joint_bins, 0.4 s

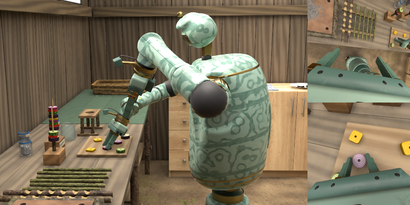R joints 69 60 -80 114 -147 61 20, 533 -230 33, 50 25 -83, 45 -89 0, 41. L joints -9 96 59 139 -99 105 22, 350 286 327, 37 -23 -90, -8 -97 21, 110. Torso joints 272. Base. Camera 180 1533 586, 7 -98 -19, -100 -7 -1

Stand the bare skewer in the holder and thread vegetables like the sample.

141 131 124 133 135 135 127 85 128 128 128 128 128 128 128 255 128 128 128 128
